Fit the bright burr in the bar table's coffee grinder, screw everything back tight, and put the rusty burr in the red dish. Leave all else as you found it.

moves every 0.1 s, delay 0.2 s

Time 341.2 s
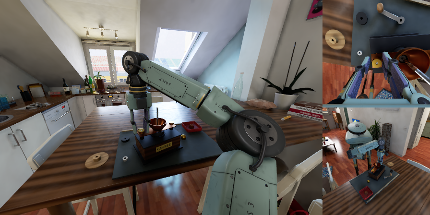C518 R478555348499600501590500543032e546534303 E513519

R500491498504500503500
R496489496504500503500e503500499
R490489494504500502500e498501503
R486486494504498503500e496500503
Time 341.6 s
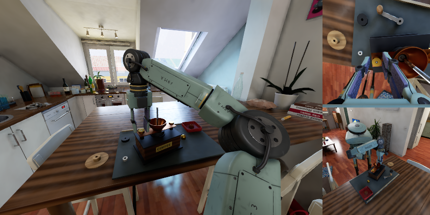C518 R478553348497600504590501543032e547533302 E513519

R482482494506496505508e494499503
R470482493508493505500e488499507
R457487491509490505500e481499512
R448493490510489505500e479499513
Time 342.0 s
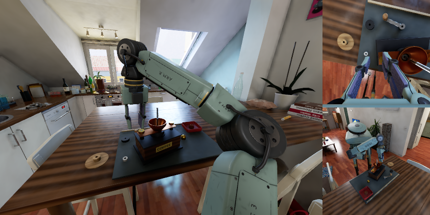C518 R473547345491599511589503545034e546534303 E513519

R447499489510489505500e478502515
R447505488510488506500e476512522
R450512490508488506500e478516522
R457520493505490504500e482513517
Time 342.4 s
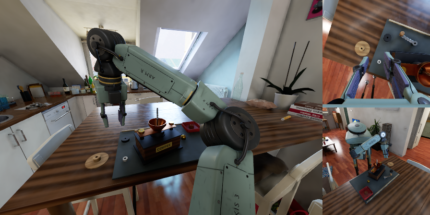C518 R452543341482596523581501559040e537533308 E513519

R467526495503492501500e487511513
R483531497
R494534500499499500500
R500540501499500500500
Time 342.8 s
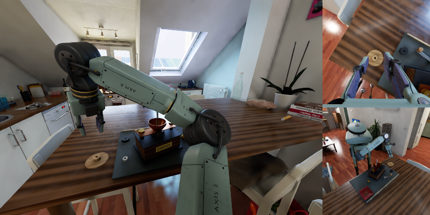C518 R434551338474592528571499570040e529539316 E513519

R500543500
R500534500
R501521500
R501510500
